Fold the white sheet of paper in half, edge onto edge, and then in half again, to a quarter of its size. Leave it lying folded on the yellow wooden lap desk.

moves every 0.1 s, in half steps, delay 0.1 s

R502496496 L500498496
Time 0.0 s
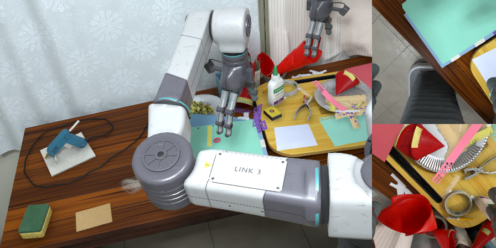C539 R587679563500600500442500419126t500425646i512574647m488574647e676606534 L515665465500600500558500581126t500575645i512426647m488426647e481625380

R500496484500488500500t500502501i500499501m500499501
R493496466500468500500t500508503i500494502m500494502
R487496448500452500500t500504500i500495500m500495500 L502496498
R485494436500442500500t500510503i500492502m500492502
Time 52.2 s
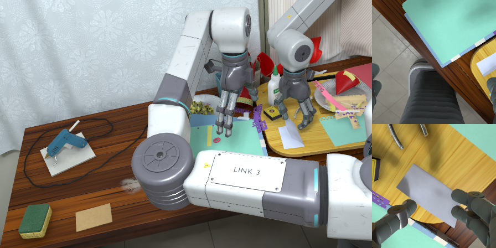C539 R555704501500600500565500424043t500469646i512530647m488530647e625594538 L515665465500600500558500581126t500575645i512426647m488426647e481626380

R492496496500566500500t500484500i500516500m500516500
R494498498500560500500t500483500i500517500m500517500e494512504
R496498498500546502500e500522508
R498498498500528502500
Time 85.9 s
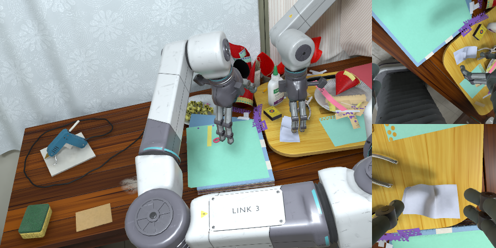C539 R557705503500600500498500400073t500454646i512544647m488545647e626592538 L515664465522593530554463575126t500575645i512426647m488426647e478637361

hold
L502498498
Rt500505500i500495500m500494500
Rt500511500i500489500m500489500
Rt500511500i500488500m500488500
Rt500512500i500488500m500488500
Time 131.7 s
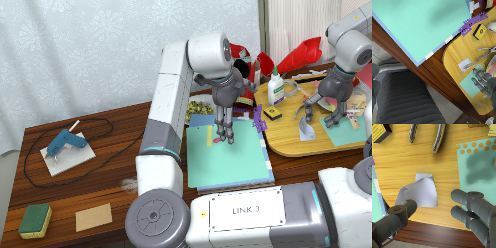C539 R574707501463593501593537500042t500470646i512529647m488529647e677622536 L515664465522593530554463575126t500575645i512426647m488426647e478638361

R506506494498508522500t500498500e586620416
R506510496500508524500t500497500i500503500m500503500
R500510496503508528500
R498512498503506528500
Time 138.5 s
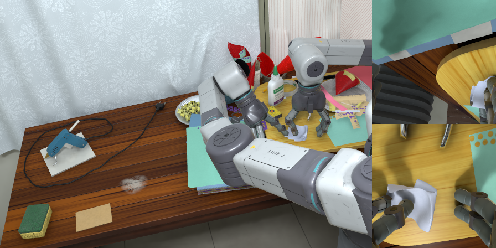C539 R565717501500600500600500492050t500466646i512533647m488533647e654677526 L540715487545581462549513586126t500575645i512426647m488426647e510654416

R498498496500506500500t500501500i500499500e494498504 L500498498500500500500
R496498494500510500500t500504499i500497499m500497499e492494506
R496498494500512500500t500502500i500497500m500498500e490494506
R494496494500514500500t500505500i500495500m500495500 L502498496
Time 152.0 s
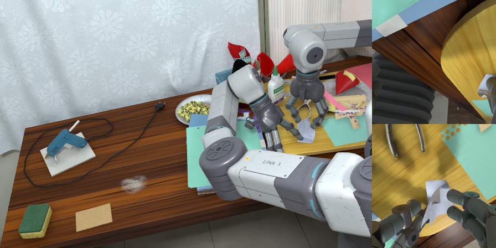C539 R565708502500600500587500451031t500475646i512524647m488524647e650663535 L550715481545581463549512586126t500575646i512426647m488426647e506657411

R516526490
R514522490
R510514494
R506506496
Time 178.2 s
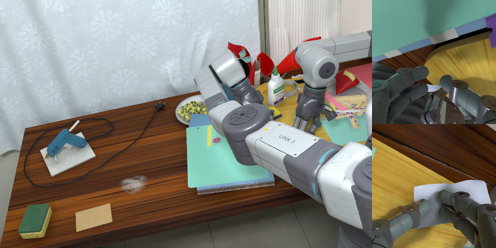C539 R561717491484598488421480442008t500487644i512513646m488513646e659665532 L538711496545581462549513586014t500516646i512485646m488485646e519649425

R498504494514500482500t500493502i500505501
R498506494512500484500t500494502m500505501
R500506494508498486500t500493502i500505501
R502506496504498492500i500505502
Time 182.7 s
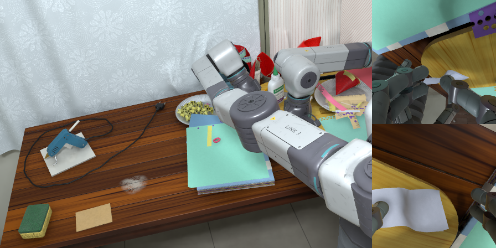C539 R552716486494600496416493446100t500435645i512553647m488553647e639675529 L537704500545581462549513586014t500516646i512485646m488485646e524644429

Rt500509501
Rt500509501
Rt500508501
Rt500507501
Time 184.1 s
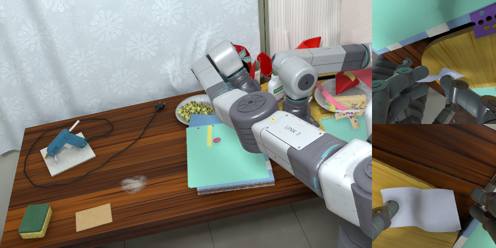C539 R553716486494600496416493446087t500448645i512552647m488552647e639675529 L537704499545581462549513586014t500516646i512485646m488485646e523644429

R514492506483500526500t500503500i500497500m500497500
R514494506484500524500t500501500i500496500
R512496504484498522500t500501500i500495500m500496500
R512498504486498520500t500501500i500495500m500496500
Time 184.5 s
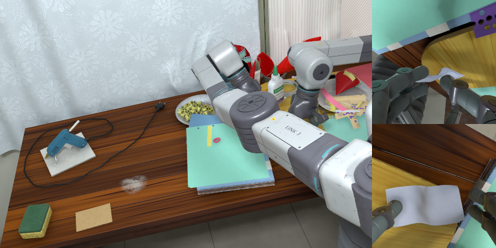C539 R555714487478596486419474448080t500453645i512550647m488550647e654670531 L537704499545581462549513586014t500516646i512485646m488485646e523644429

R512500504486500520500i500495500m500495500
R510500504488500516500i500495500m500495500
R508502502492500512500t500499501i500495500m500495500
R506502500494500510500t500503501i500495500m500495500
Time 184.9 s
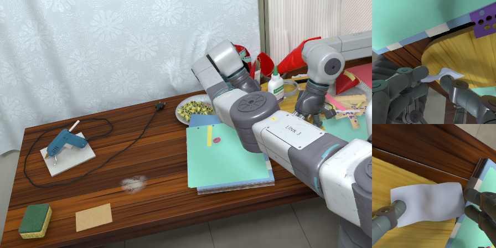C539 R557713489466591478423460451070t500457645i512544646m488545647e665663531 L537704499545581462549513586014t500516646i512485646m488485646e523644429

R506504500t500504501i500495500m500495500
R506506500496498506500t500503500i500495500m500495500
R506504500496498506500t500503500i500495500m500495500
R506504500496500506500i500496500m500495500
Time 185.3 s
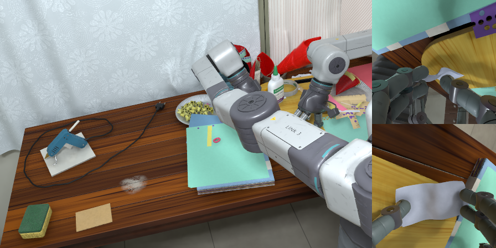C539 R558713489462589476425455452059t500463645i512538647m488540647e669660531 L537704499545581462549513586014t500516646i512485646m488485646e523644429

R506504500496500506500t500501501i500499500m500498500
R506502500496500506500t500505500i500496500m500496500
R506504500496500506500t500502501m500496500
R506504500496500506500t500501501i500495500m500495500
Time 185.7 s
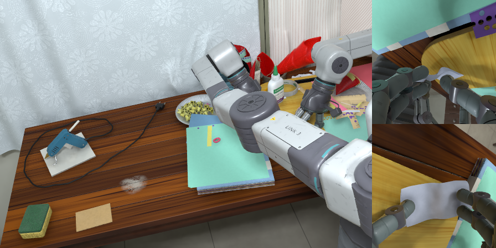C539 R559714490459588474426452453049t500469645i512535647m488536647e673656532 L537704499545581462549513586014t500516646i512485646m488485646e523644429

R506502500496500504500i500499500m500499500
R506502500t500503500i500496499m500496499
R504502500t500501501i500496500m500496500
R504502500i500495500m500495500
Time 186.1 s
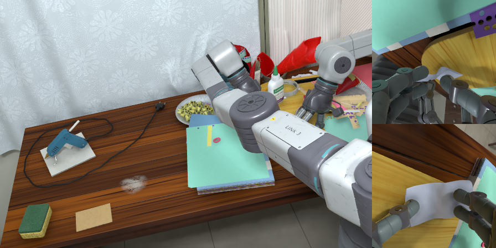C539 R560714491457586472427449454040t500474645i512531646m488532647e675653532 L537704499545581462549513586014t500516646i512485646m488485646e523644429

R506502500t500501501i500496500m500495500
R506504500502500500500i500495500m500495500
R502502498504500496500t500499501i500496500m500495500
R500502494508498486500t500500501i500499500m500499500
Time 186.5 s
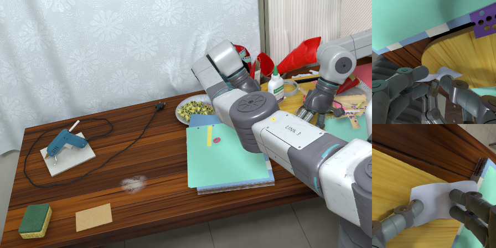C539 R561715491457586472427449454029t500479644i512526646m488526647e676652532 L537704499545581462549513586014t500516646i512485646m488485646e523644429

R496504492514498478500t500502500i500498500m500498500
R492504492517500472500t500501500m500499499
R490504490519500470500t500496501i500499500m500499500
R490504490519500470500t500492501i500502500m500502500
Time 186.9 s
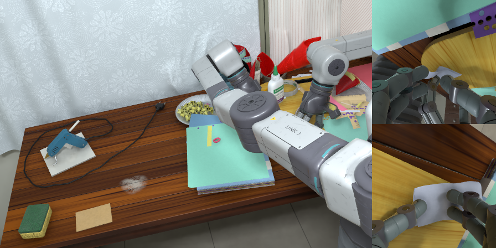C539 R560716491471594480421465450023t500483644i512523646m488523646e667662531 L537704500545581462549513586014t500516646i512485646m488485646e523644429

R490504490519500472500t500491502
R494504492518500476500t500490502
R496504494514500480500t500490502
R498504496510498486500t500491502m500503501
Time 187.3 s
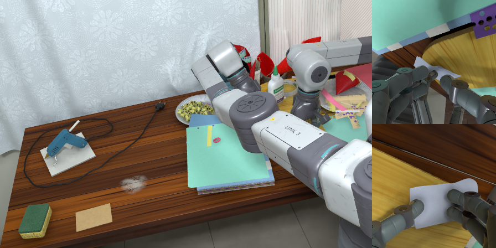C539 R558717490491599494416489447028t500479644i512524646m488523646e649672530 L537704499545581462549513586014t500516646i512485646m488485646e523644429

R500504496506498492500t500491502
R502504496502500496500i500502501m500504501
Rt500492502
Ri500503501
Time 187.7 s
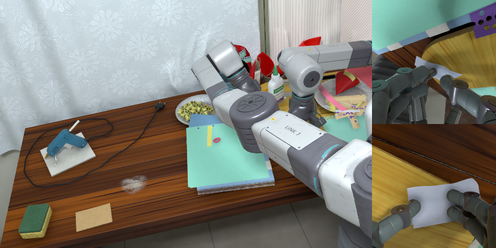C539 R558717490498600499416497446031t500475645i512523646m488524646e643674530 L537704499545581462549513586014t500516646i512485646m488485646e523644429

Rt500492502
R504504498i500504501
R506502502
R510502508i500505502
R512502514t500492502
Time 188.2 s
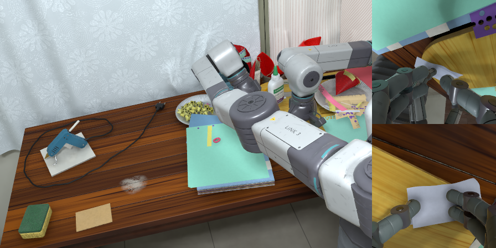C539 R558717490498600499416498446033t500474645i512523646m488525647e643674530 L537704499545581462549513586014t500516646i512485646m488485646e523644429

R514502518t500493502i500505501
R514502524500494500500m500500501
R512502526500488500500i500505501m500499500
R511502528500480500500
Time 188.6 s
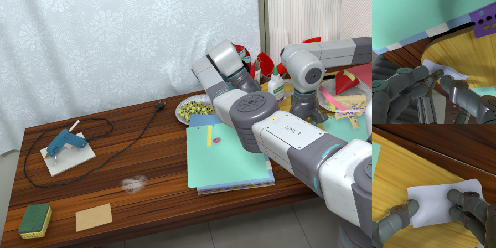C539 R561717494498600499417498445035t500473646i512524647m488526647e647672531 L537704499545581462549513586014t500516646i512485646m488485646e523644429

R507502528498472500500i500506501
R505502526498468500500t500495501
R502502524500464500500
R498502518500462502500
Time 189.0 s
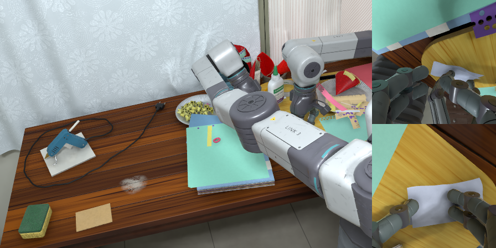C539 R562717500499600498428498430036t500472646i512525647m488525647e650668533 L537704499545581462549513586014t500516646i512485646m488485646e523644429

R496502514500462502500t500496501
R496502510500462500500
R496500506500462500500t500497501
R494500504498462502500i500502501
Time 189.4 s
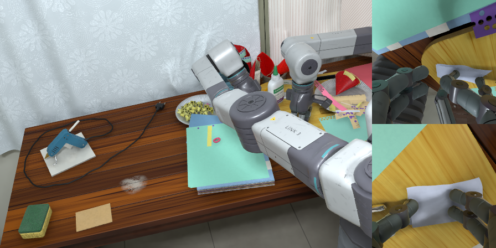C539 R561717504500600498450498413037t500472646i512527647m488525647e650666534 L537704499545581462549513586014t500516646i512485646m488485646e523644429

R494502502498462502500t500498500m500501500
R494502500500464500500i500501500
R494500498500468500500t500499500
R496500498498476500500
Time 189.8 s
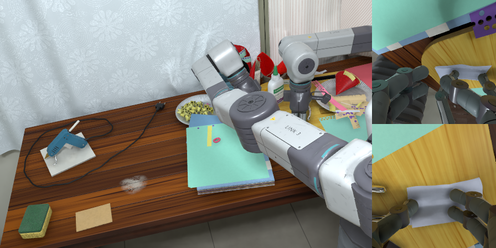C539 R560717504500600498475498403037t500472646i512527647m488524646e649665535 L537704499545581462549513586014t500516646i512485646m488485646e523644429

R498500498498486502500i500501500
R500500498500492502500t500500501i500499500m500502500
Ri500501500m500501500
Rt500504499i500497499m500497500
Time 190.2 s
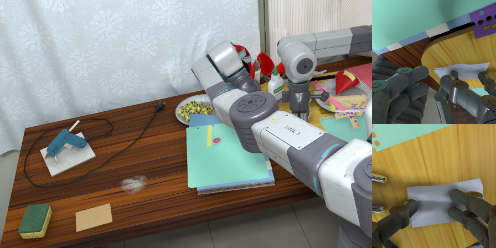C539 R559717505500600498487498401037t500472646i512527647m488525646e648665535 L537704499545581462549513586014t500516646i512485646m488485646e523644429

Rt500508498i500493499m500494499
Rt500506498i500494499m500495499
hold
Rt500501500m500499500
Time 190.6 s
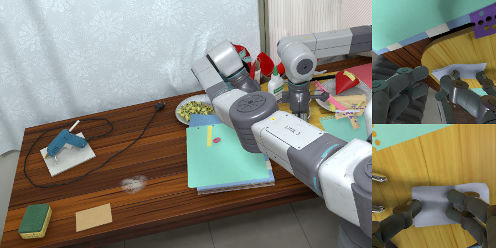C539 R559717505500600498487498401027t500477645i512523646m488521646e648665535 L537704500545581462549513586014t500516646i512485646m488485646e523644429

R500498498i500500501
R498498498496498500500t500499501m500501501
R498498496490496500500
R498498494488496502500t500498501i500501500m500501501
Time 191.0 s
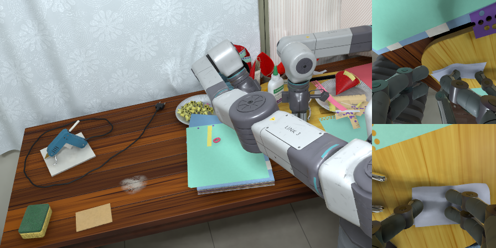C539 R559717504500600496488496401026t500478645i512522647m488521646e648665535 L537704499545581462549513586014t500516646i512485646m488485646e523644429

R500498494490498502500t500496501i500503500m500504501
R502500494t500494500i500505500m500506500
R502502494504500500500i500505500m500506500
R502504494512500498500t500494501
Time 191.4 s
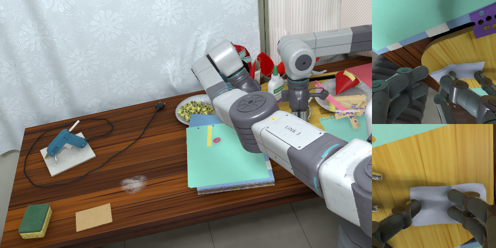C539 R559717504499600491490491401033t500475645i512525647m488525647e649664535 L537704499545581462549513586014t500516646i512485646m488485646e523644429

R500506496516500498500
R500504498512500498500t500494501
R502504498t500494501
R502504498502500500500t500495501m500502500
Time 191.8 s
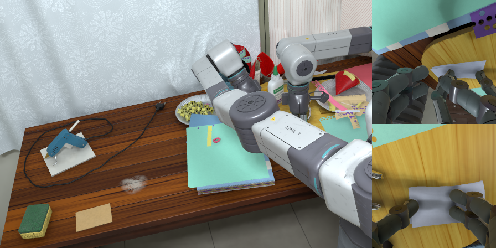C539 R558717503500600500490500401037t500472645i512527646m488526646e647665535 L537704499545581462549513586014t500516646i512485646m488485646e523644429

Rt500495501
Rm500503501
Ri500502501
R502504500502500498500t500493501i500504501m500505501
R502502500508500498500m500506501
